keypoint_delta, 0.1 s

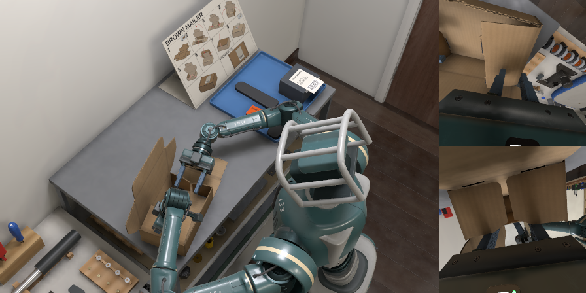R -84 1588 1009, -35 24 -90, 93 1 -36, 59. L -157 1551 845, -28 95 14, -38 2 -92, 31. Base. Camera 1666, 1 80 60, 100 -2 0

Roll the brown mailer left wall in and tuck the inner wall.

R500507501496502501505501498 L498518496478498462507499534 B500500500
